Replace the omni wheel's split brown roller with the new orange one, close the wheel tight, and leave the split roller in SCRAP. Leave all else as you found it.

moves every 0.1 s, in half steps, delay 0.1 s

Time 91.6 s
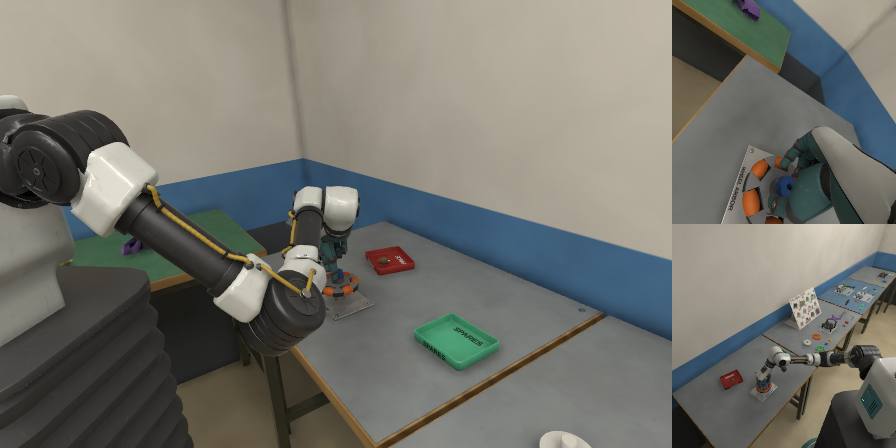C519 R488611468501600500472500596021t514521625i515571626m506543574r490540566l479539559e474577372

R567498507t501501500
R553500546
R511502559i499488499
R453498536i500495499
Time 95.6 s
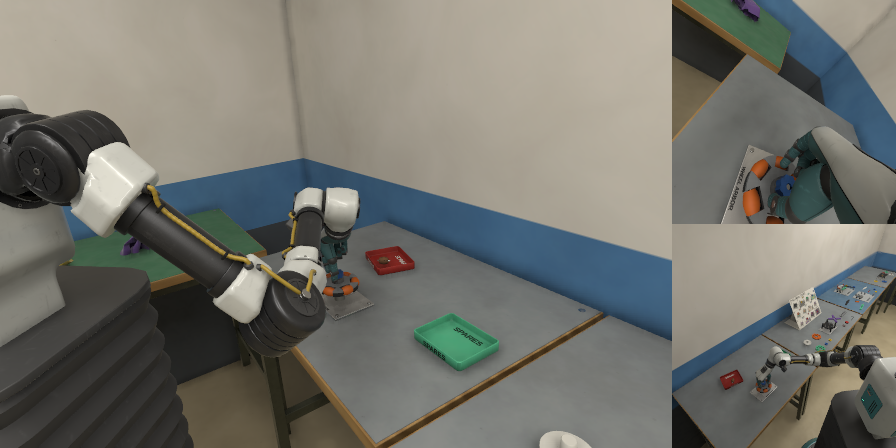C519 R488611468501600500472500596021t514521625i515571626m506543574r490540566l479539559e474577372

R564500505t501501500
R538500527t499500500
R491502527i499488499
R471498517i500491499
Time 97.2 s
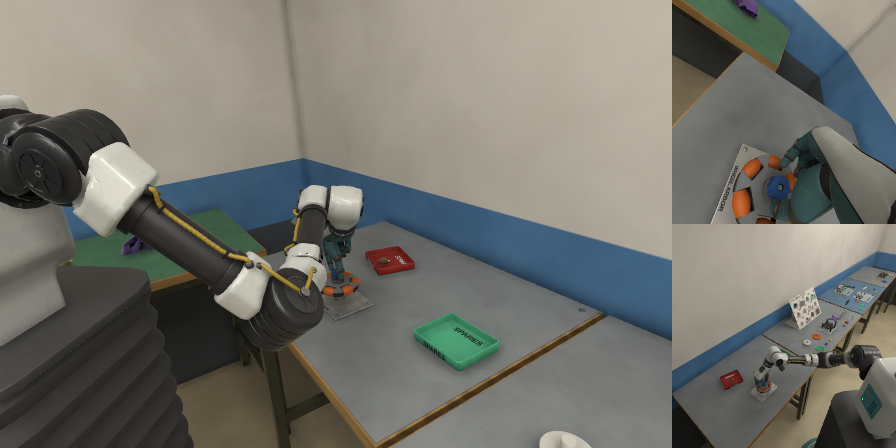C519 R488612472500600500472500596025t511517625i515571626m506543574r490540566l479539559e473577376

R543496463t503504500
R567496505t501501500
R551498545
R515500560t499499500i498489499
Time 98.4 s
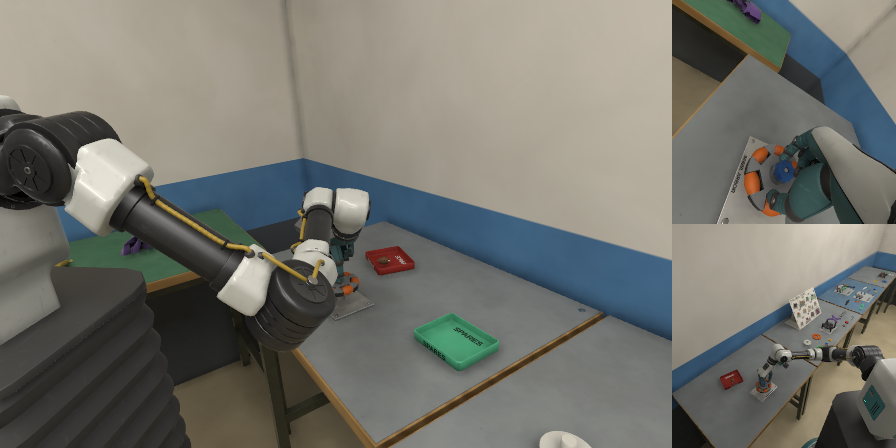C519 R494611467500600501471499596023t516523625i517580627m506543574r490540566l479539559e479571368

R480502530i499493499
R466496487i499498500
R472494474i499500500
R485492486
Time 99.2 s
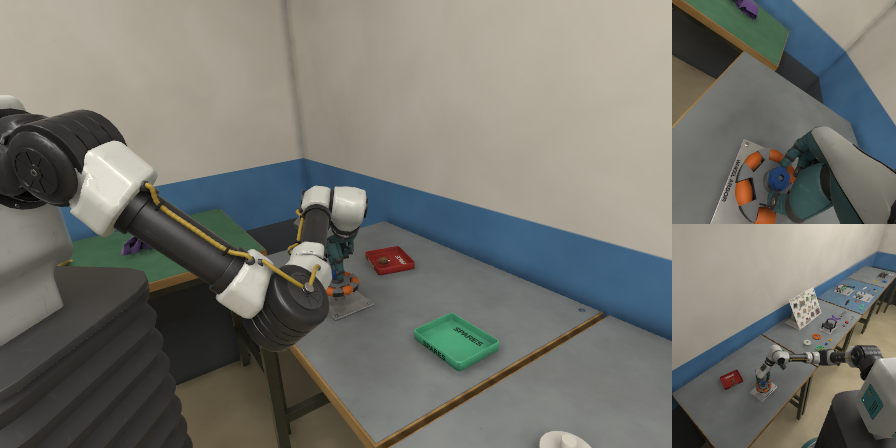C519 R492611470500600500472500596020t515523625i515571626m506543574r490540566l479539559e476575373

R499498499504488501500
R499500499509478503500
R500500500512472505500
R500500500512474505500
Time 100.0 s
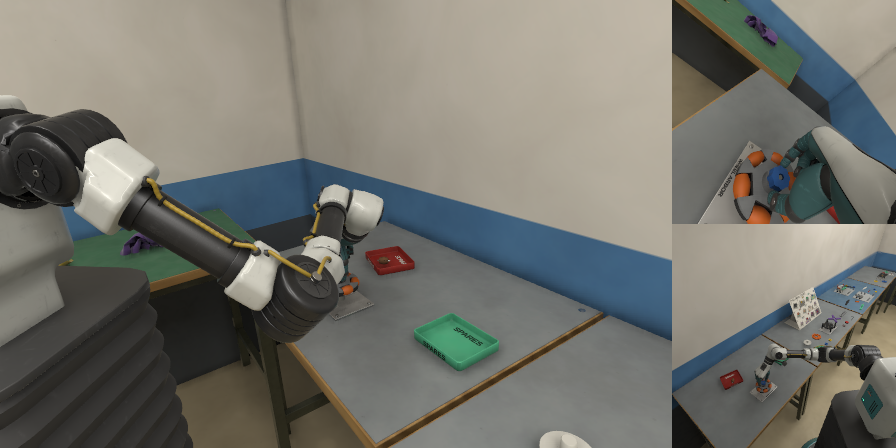C519 R492612471496600508453491588020t515523625i515571626m506543574r490540566l479539559e479571373

hold
Rt500506500i500494500
Rt500500499i500496500
Rt502518495i503482495m500500499r500500499l500500499
Rt504535486i506467485m500500497r500500497l500500497
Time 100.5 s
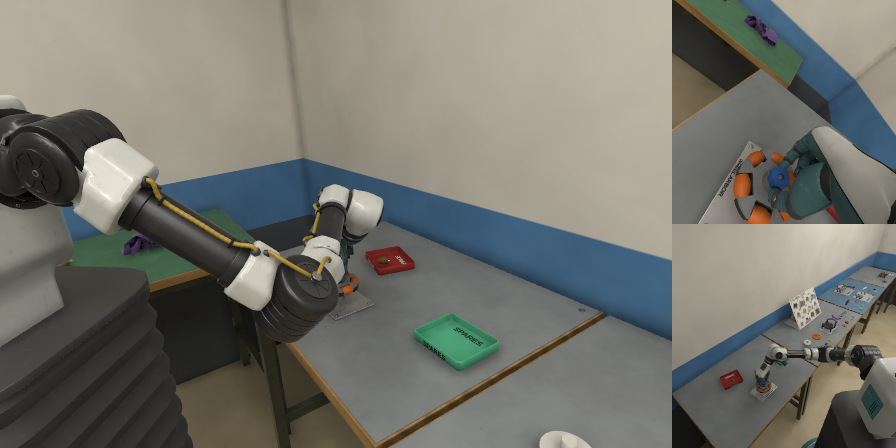C519 R492612470496600508453491588015t514525625i515567626m506543574r490540566l479539559e479571373

Rt506546477i509458475
Ri508459476m500500497r500500497
Ri508459476m500500497r500500497l501501498
Rm500500497l501501498
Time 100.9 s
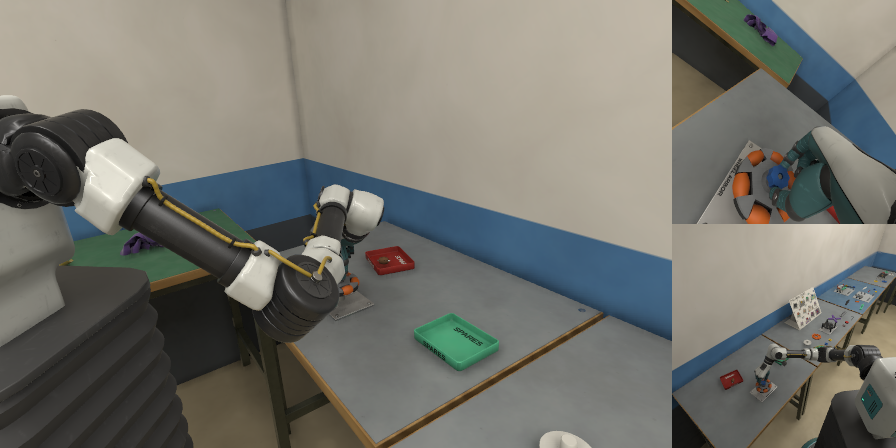C519 R493612471496600508454491588011t514528624i515564625m506543570r490540562l479539556e479571373

Rm500500497r500500497l501501498
R494496500500502500500m500500497r500500497l500500498
R494496500500510500500
R494496500500518500500m500500497r500501497l500500498
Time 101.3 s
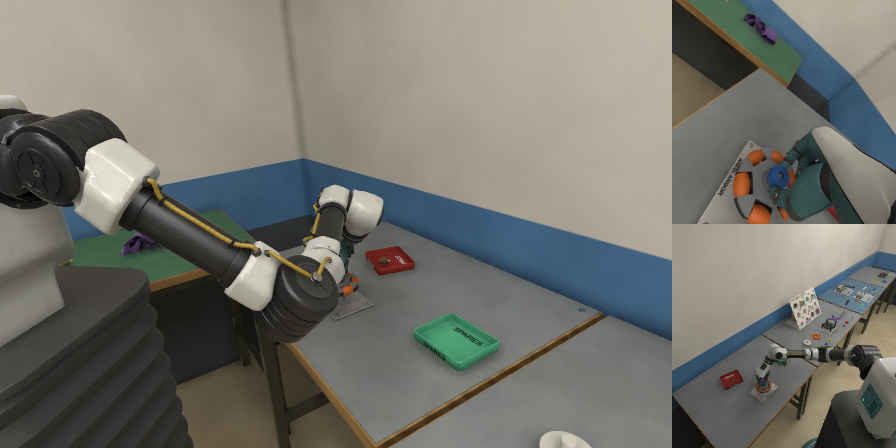C519 R493612470496600508455491589011t514529624i515565625m506543567r490540559l479540554e479571372

R494496500500522500500
R494496500500524500500
R494496500500522500500t510543479m500501498r499501499l500501499
R496496502500518500500
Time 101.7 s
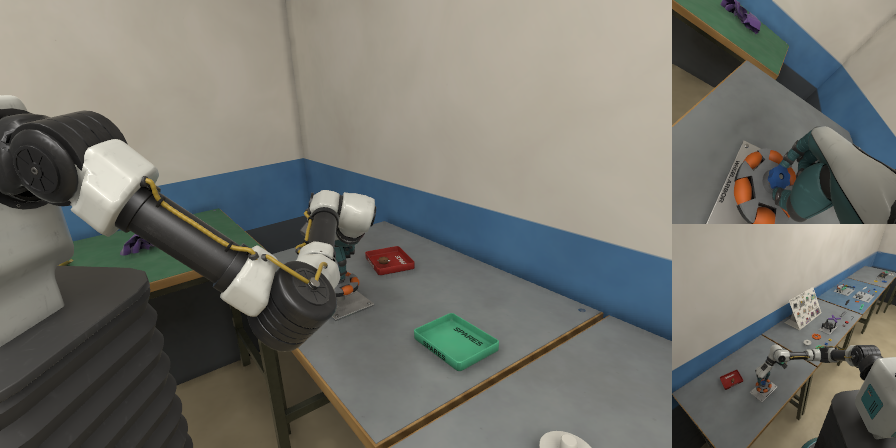C519 R492612470497600508469492595010t510529624i516565625m506543564r491541557l479540552e478572369

R496496502500516500500
R496496502501514499500
R496496502501514499500t514543478m500501500r500501499
R496496502500514500500
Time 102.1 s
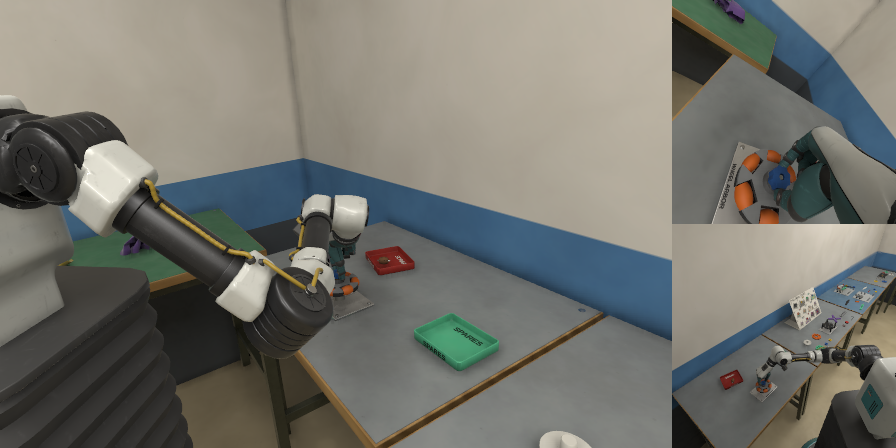C519 R492612470498600508479492597011t508529623i516564625m506544563r490542556l478541551e477574367

R497496500500514500500
R497496500500512500500t517543478i508459477
R497496500500512500500
R497496500500514500500
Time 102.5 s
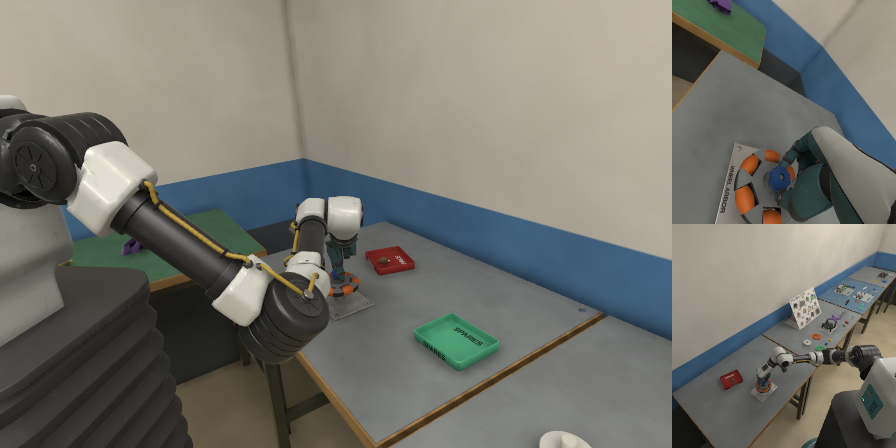C519 R492612470499600508488492599011t507529623i516564625m506545563r490543556l478541551e475575366

R496496502500514500500t518543477
R496496502500514500500
R497496500500510500500t520544477
R496496499500506500500
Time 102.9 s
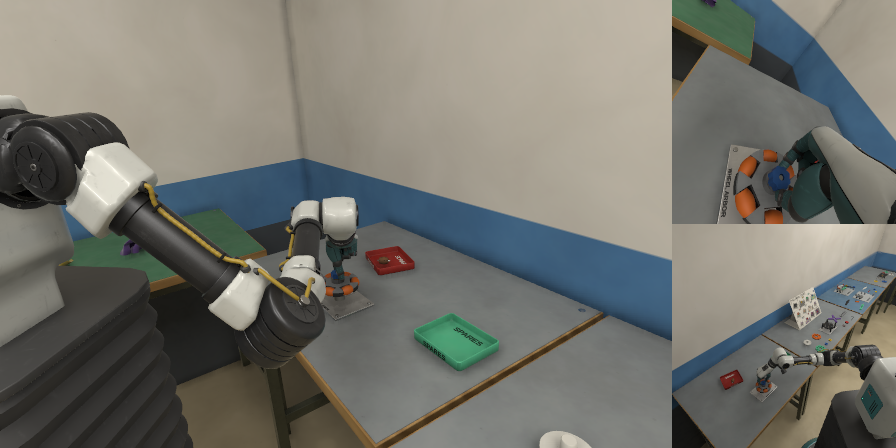C519 R492612470499600508496492600010t507529623i516564625m506545563r490543556l478541551e474576366

R496496499500506500500
Rt522544477
R494496500500506500500
hold
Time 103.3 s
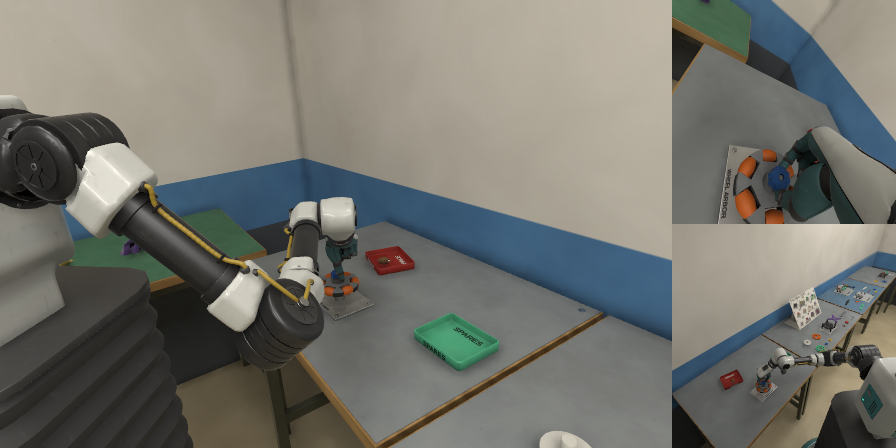C519 R492612470500600508498492600010t507530623i516564625m506545563r490543556l478541551e473577366

R489494500t519542477i509461479
R486494501501502501500
hold
hold
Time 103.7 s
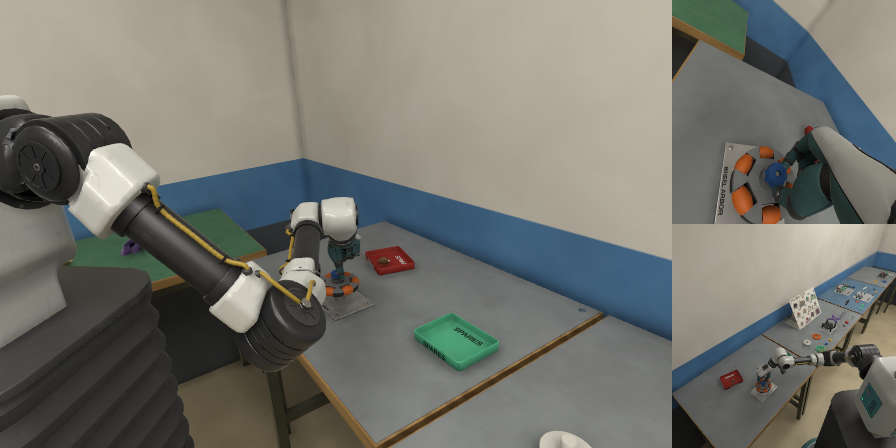C519 R494613470501600508500492600008t512531623i515564625m506545563r490543556l478541551e473577366

Rt514532486i507469486
R485492502t505512497i501489497
Rt500499500i500501500
R485490502t501498500i500503500
R487484502t502497500i500505500
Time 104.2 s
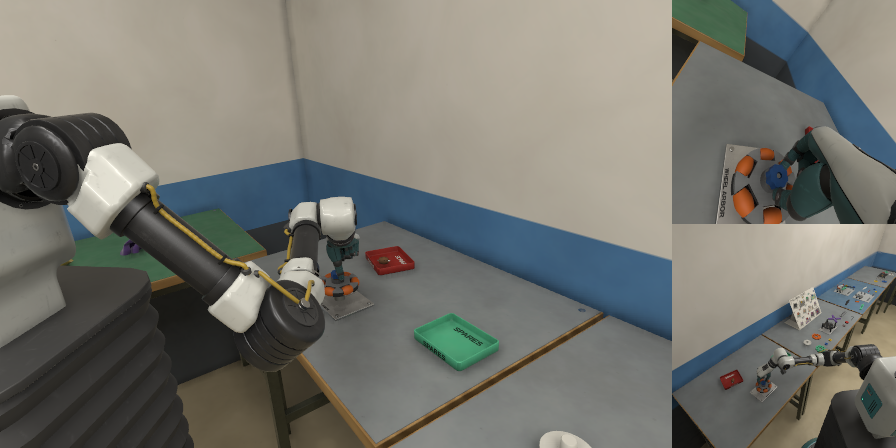C519 R493612470500600508500492600013t509527624i515566625m506545563r490543556l478541551e473577366

R496480502500496500500t505492500i501509500m500498503r500500503l500499502
R501480501494482500500t505493499i500508500m500499506r500499504l500498505
R503482503490468499500t505495500i500503500r500498507l500499504
R500488503489462498500t502500500i500499500m500500506r500499504
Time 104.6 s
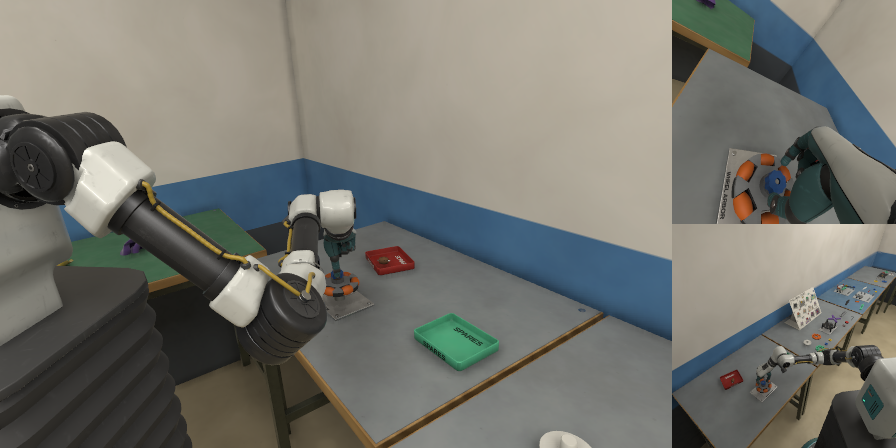C519 R492609470499600506492494599025t514519624i515575625m506544567r490542559l478540554e475575367

R497494503489464498500t500502500i500498500m500500506r500500504l501500502
R496496502493476499500t499502500r500500502
R497496500r500500502l500500502
Rm500500501r500500502l500500502
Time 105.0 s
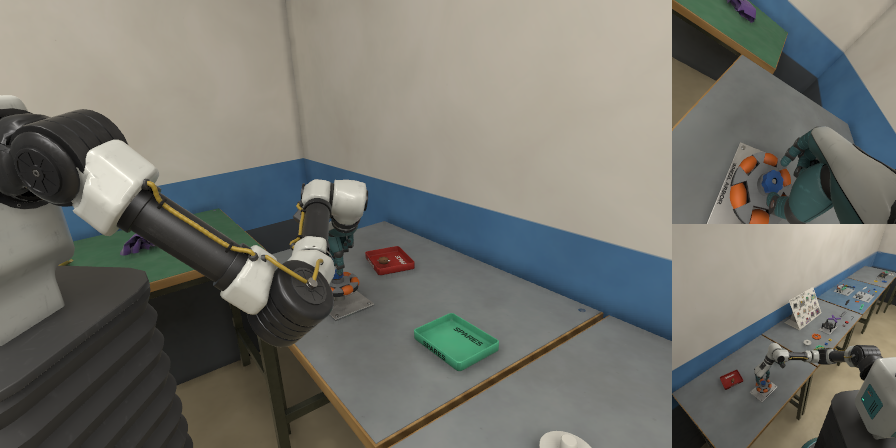C519 R492608471500600500472500596023t515520624i515573625m507544573r490541564l479540557e477574373

hold
Rr500499501
Rr500499501
R499500499501494501500l501499501
R499502499506482503500
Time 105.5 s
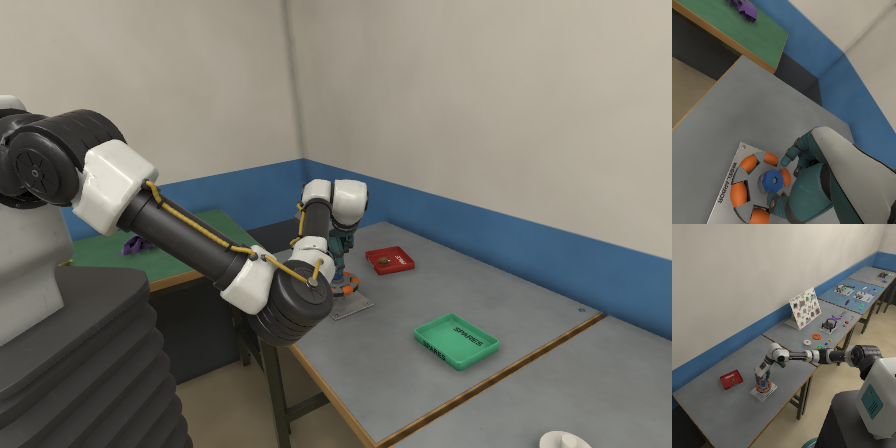C519 R492608471500600500472500596023t515520624i515573625m507544574r490540566l478540559e477573373

R500506497510474504500
R500512497510474504500
R499516499509480503500
R496512499
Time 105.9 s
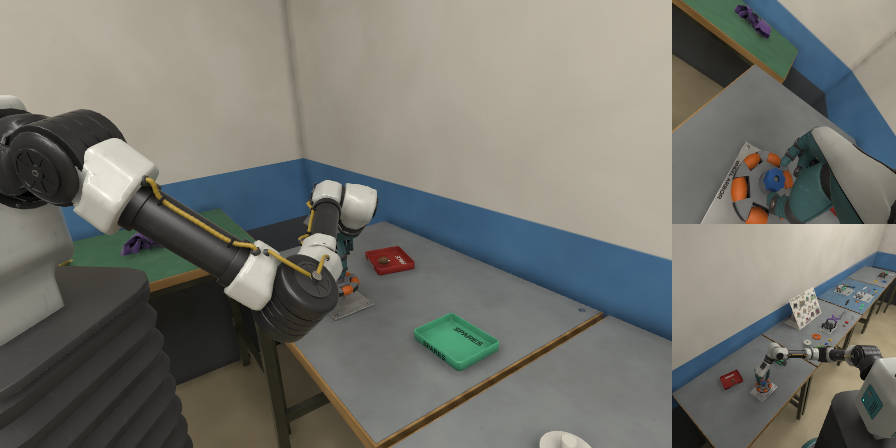C519 R492610470497600505458494591023t515520624i515573625m507544574r490540566l479539560e479571372

R496506499
R497502500
hold
hold
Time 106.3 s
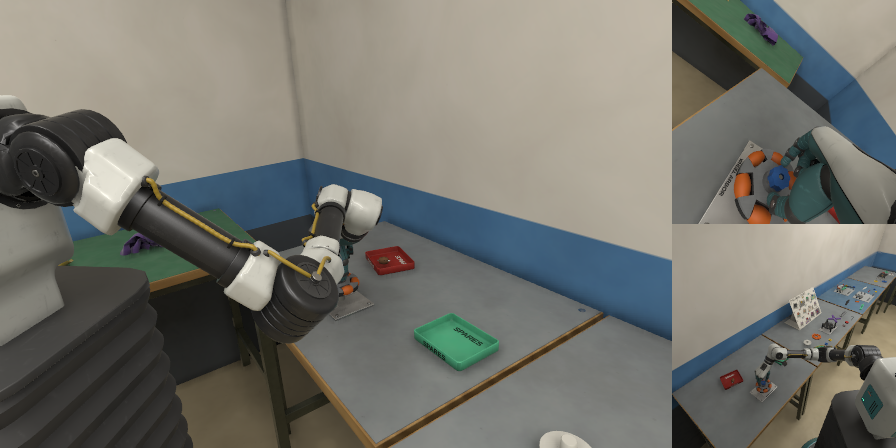C519 R492612470496600507454492588023t515520624i515573625m507544574r490540566l479539560e479572372

Rt500504500i500496500
hold
Ri500496500
Rt500503500i500496500
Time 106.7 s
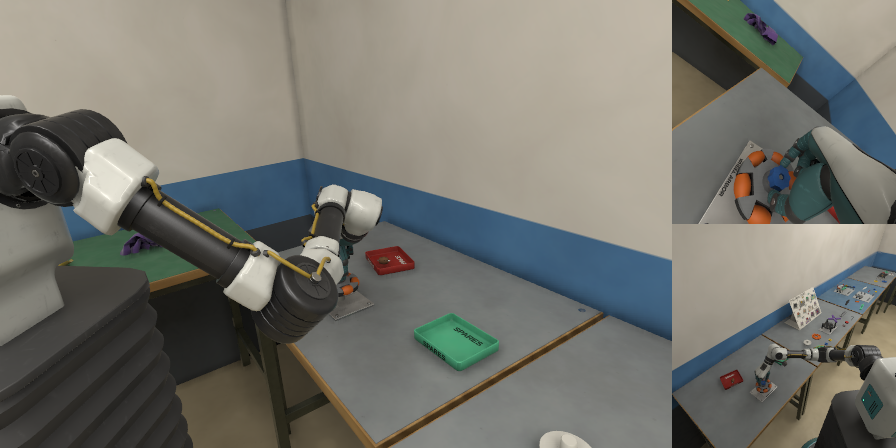C519 R492612470496600507454492588018t515524624i515570625m507544574r490540566l479539560e479572372

Rt500503500i500496500
Rt500503500i500496500
Rt501506499i501493498
Rt502521494i503479493m500500498r500500497l500500498
Rt504534486i506467485m500500497
Rt504538483i506464482m500500497r500500497l501500497
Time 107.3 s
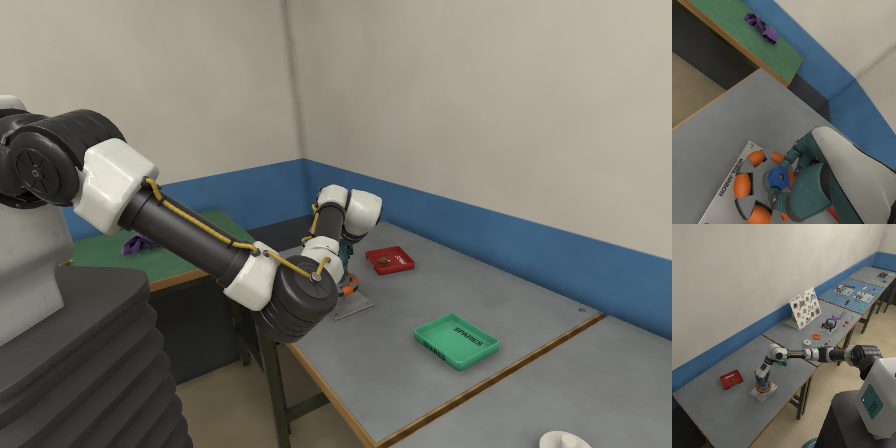C519 R492612470497600507454492588014t515526624i515566625m507544573r490540566l479539559e479572372

Rt504538483i507463482m500500497r500500497l501501497
Rt505539482i508461480m500500497r500500497
Rt506541480i508459478m500500497r500500497l500500498
Rm500500497r500500497l500500498
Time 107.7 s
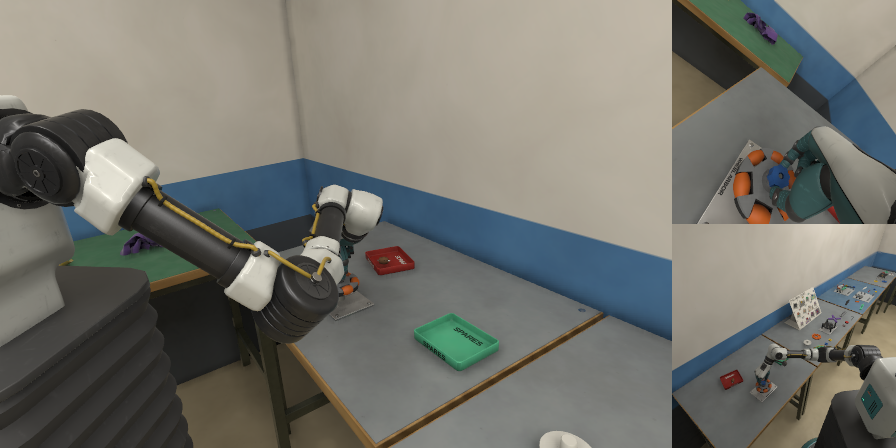C519 R493612470497600507454492588011t515528624i515565625m507544569r490540562l479540555e479572372

Rm500500497l500500498
R496496499500504500500m500500497r500501497l500501498
R494496500500514500500
R494496500501522501500m500501497l500501498
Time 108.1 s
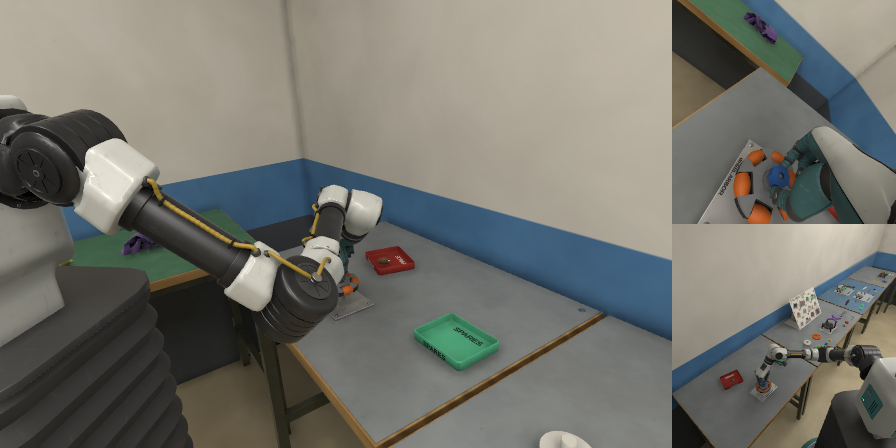C519 R492612470497600507455492589011t515529624i515565625m507544566r490540559l479540553e479572372

R494496500501524501500
R494496500500522500500r499501499l500501499
R494494500500520500500
R496494502500516500500
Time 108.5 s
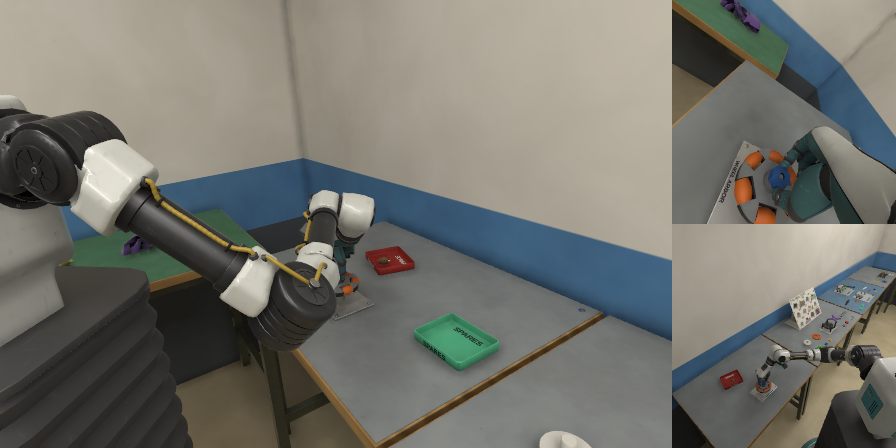C519 R492612470497600508469492595011t511529623i515565625m507545563r490541557l478541551e478573369

R497496500500516500500t512540480r500502499
R497494500500516500500
R497494500500514500500
R497496500500512500500t515540480
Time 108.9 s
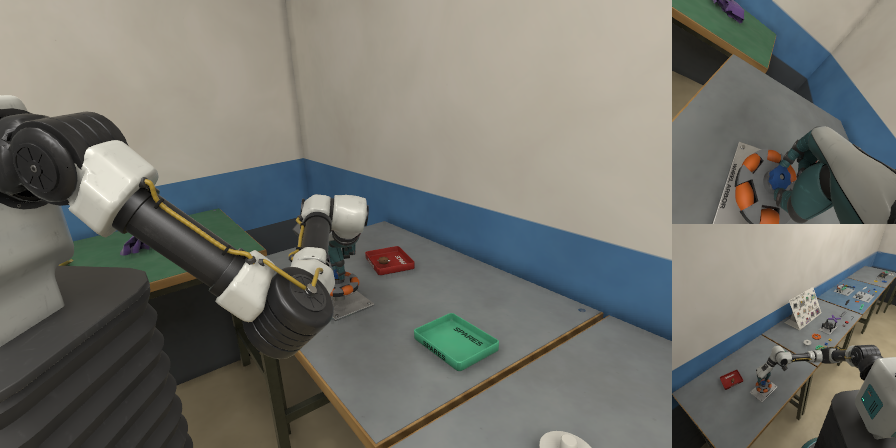C519 R492612470498600508480492598011t509529623i516565625m507545563r490543556l478541551e477574367

R497496500501512499500
R497494500501514499500
R496494502500514500500
R496496502500514500500t517540479i508460478
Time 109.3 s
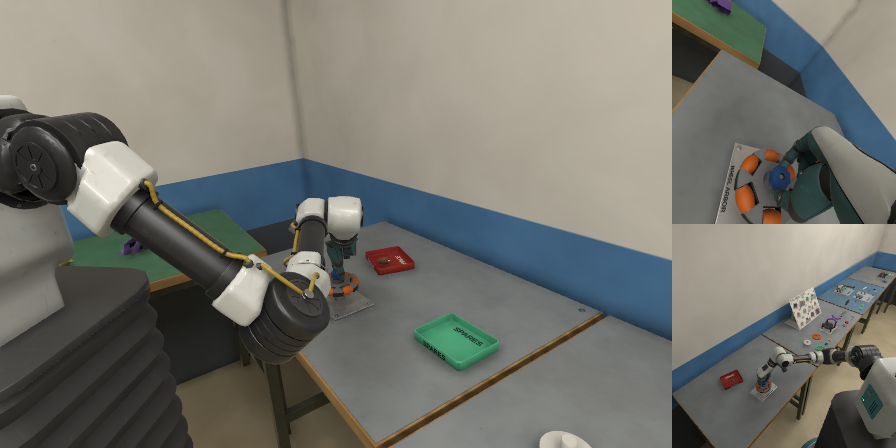C519 R492612470499600508488492599011t508529623i516565625m507545563r490543556l478541551e475575366

R497496500500512500500
R497496500500512500500
R499496501500512500500
R499496501500510500500t517541479
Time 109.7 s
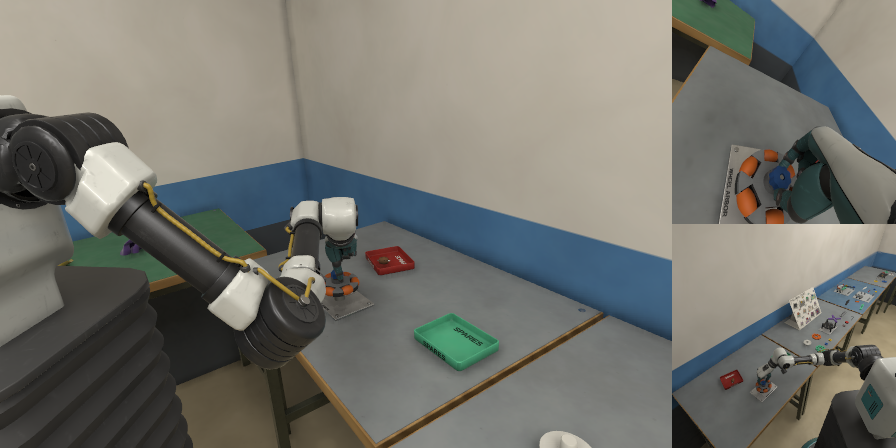C519 R492612470499600508496492600011t509529623i516565625m507545563r490543556l478541551e474576366

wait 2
Rt519542478i508461479
hold
R497496500500504500500
R497496500500510500500
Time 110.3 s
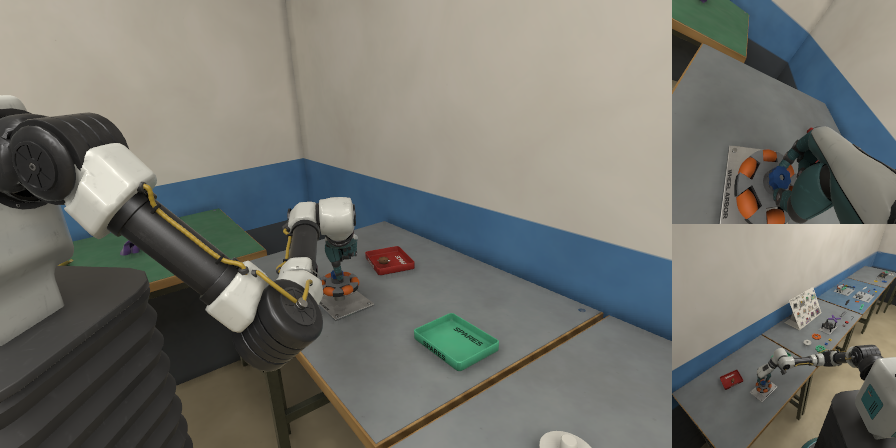C519 R492612470499600508500492600011t510529623i516565625m507545563r490543556l478541551e473577366

R497496500500512500500
R497496500500514500500
R497496500500514500500t520542478
R497496500501514499500
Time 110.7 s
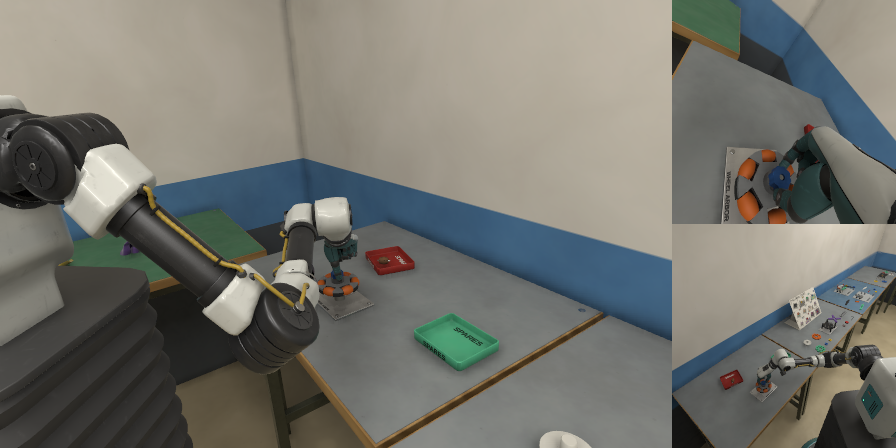C519 R492612470500600508507492599011t509529623i516565625m507545563r490543556l478541551e472578366

R497496500500514500500
R489496500501514501500t516541478i509462480
R486496503500510500500
hold
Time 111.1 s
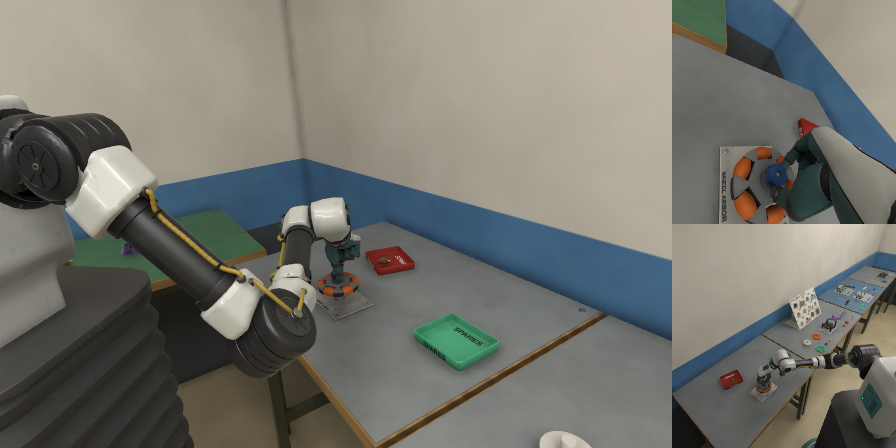C519 R494612470502600508515492598010t514530623i515565625m507545563r490543556l478541551e470580366

hold
R487494502t513532486i506470487
Rt505511497i502489497
R487492502t500499500i500501500
R487490502t501497500i500503500
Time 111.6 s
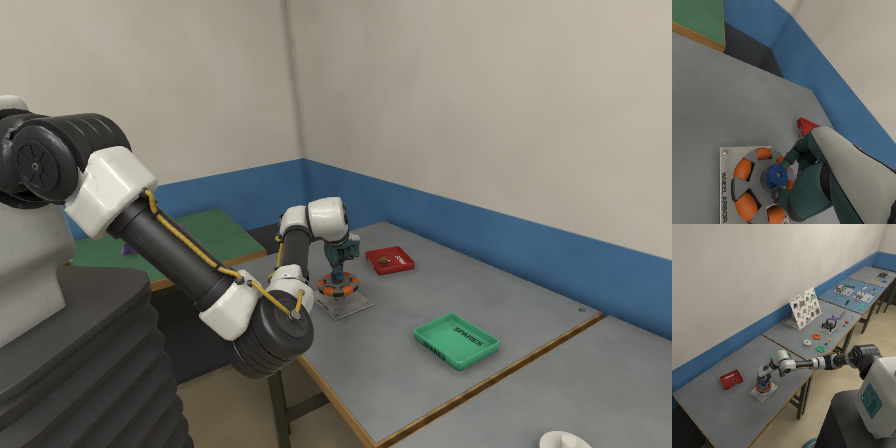C519 R493612470502600508516492598011t512529623i515565625m507545563r490543556l478541551e469581366

R490482502t502496500i500505500
R494472500t503497500i500502500m500499503r500499502l500499501
R499460499501496493500t502492500i500509500m500499505r500498504l500500503
R497450497504492484500t502480500i500520500m500500506r500499503l500499503
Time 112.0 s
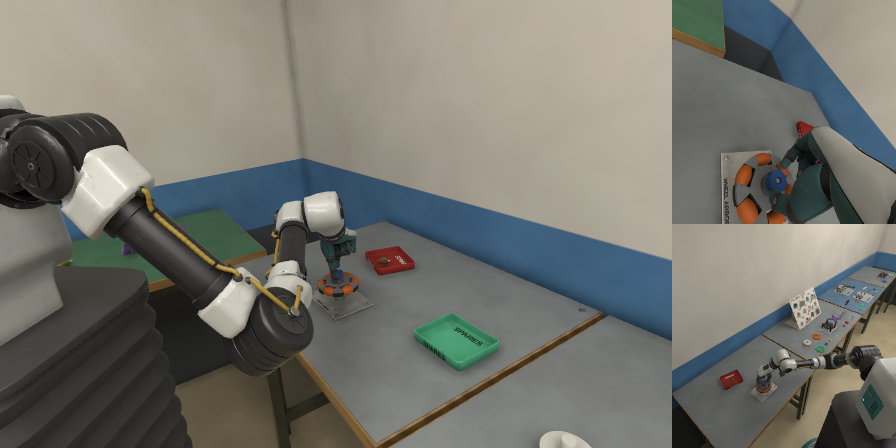C519 R491608470502600508516492598018t514524624i515570625m507544564r490542557l478541552e470580366

R490448493509482467500i500518500m499500506r500499506l501497504
R484448488512474451500t500487500m499500506r500499505l501498504
R480450487513470441500i500503500r500499505
R480450487513472439500m500500503r500500502
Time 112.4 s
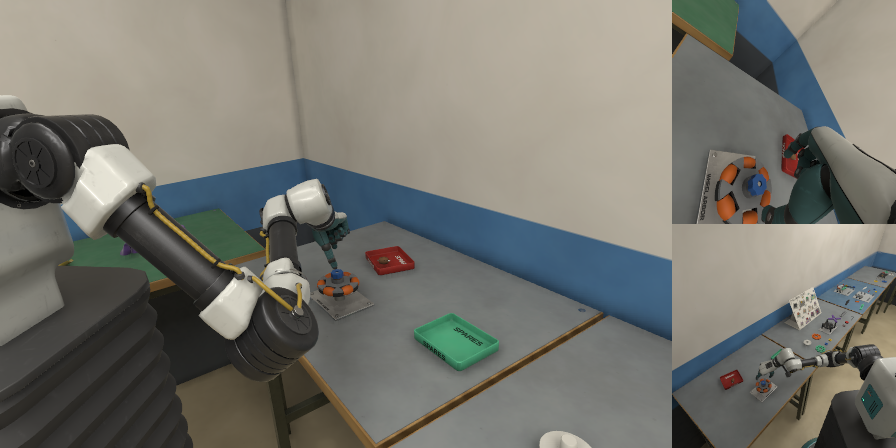C519 R491598469526595517499483599046t515505624i515588625m506544572r490540563l479539557e471578362

R481452488513474436500r500500502l500500502
R484454488512476437500
R487464491509482449500
R490472493507488463500
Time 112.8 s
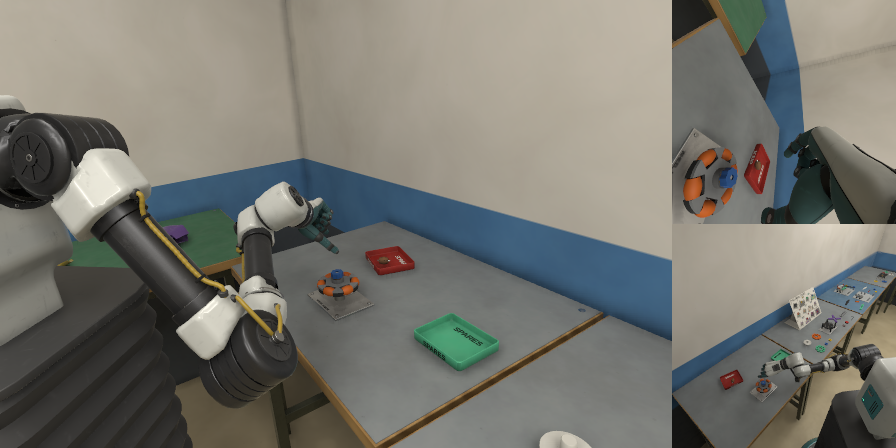C519 R489587466560573532473481594048t514504624i515589625m506544574r490540566l478539559e465582355

R494486497503494479500
R497494500
hold
hold
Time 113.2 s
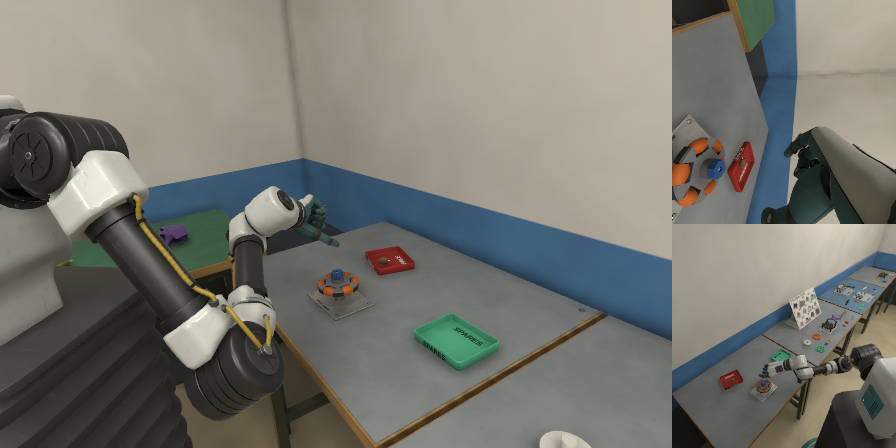C519 R489585466568564536467483593048t514504624i515589625m506544574r490540566l478539559e461584353

hold
hold
R496498504
hold
hold
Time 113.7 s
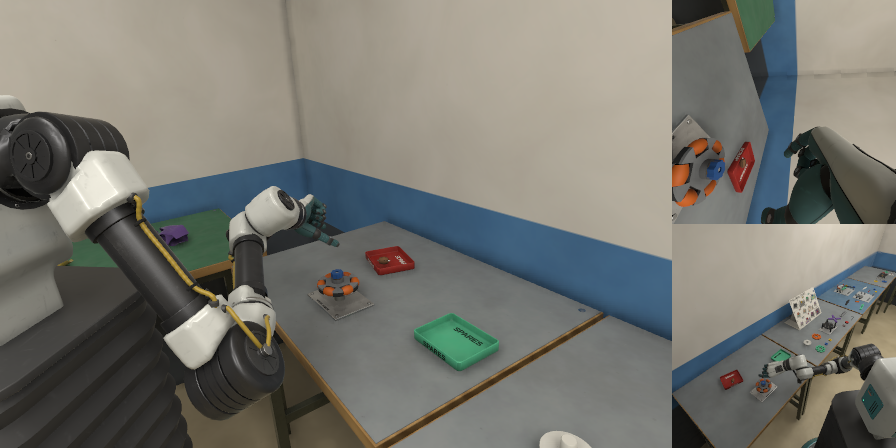C519 R489585466568564536467483593048t514504624i515589625m506544574r490540566l478539559e460584353

hold
hold
hold
hold
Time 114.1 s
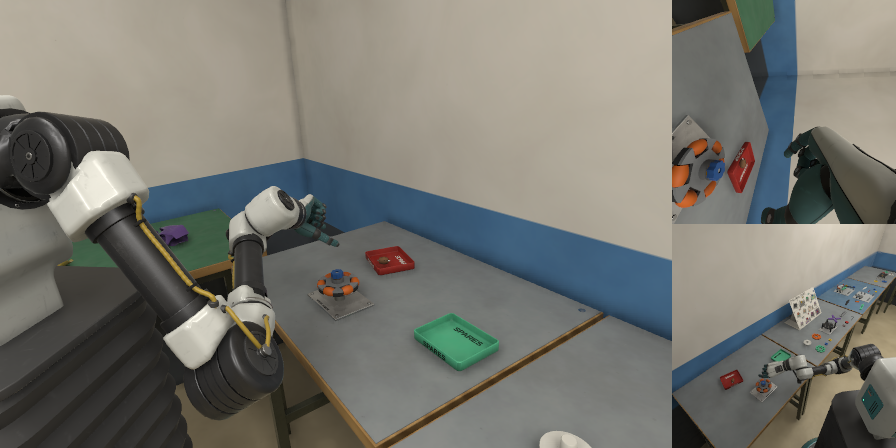C519 R489585466568564536467483593048t514504624i515589625m506544574r490540566l478539559e460584353

hold
hold
hold
hold
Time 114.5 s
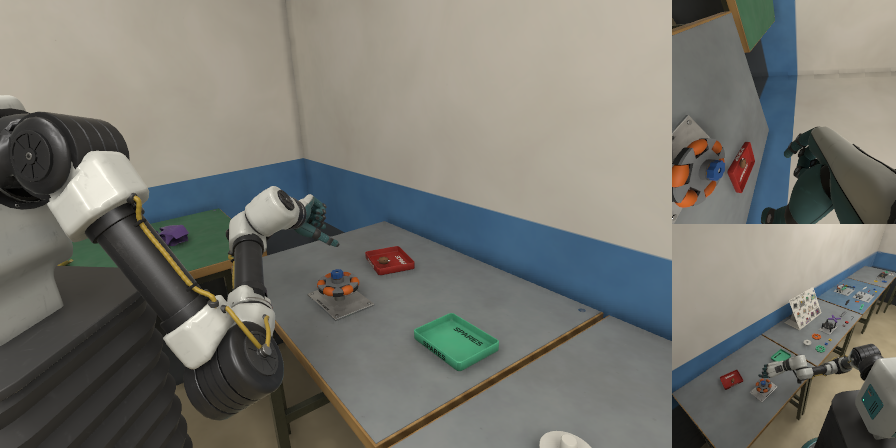C519 R489585466568564536467483593048t514504624i515589625m506544574r490540566l478539559e460584353

done
